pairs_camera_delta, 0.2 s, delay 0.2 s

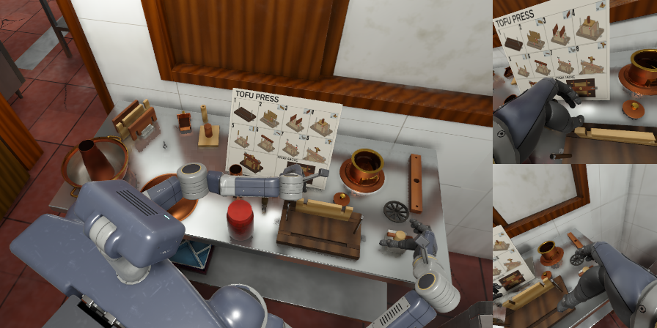R 430 194 997, -38 -12 92, 86 -42 31, 96, tips 15 -12 123, 21 106 124, 4 106 125, -13 107 122, -28 104 102. L 198 73 1243, 38 49 78, 19 79 -59, 21, tips 15 -29 125, 24 -65 126, 7 -65 126, -10 -40 66, -22 -39 60. Base. Camera 1179, -2 -61 -79

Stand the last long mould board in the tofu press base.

R: position x=+0 y=+0 z=+0 | L: position x=-88 y=-40 z=+36 rotation rx=-0.2 ry=-4.0 rz=-4.5 grip=+1 thumb thumb_x=+0 thumb_y=+0 thumb_z=+0 index index_x=+0 index_y=+0 index_z=+0 middle middle_x=+0 middle_y=+0 middle_z=+0 ring ring_x=+0 ring_y=+0 ring_z=-1 little little_x=+0 little_y=+0 little_z=+0 | base forward=+0 left=+0 turn_left=+0.0
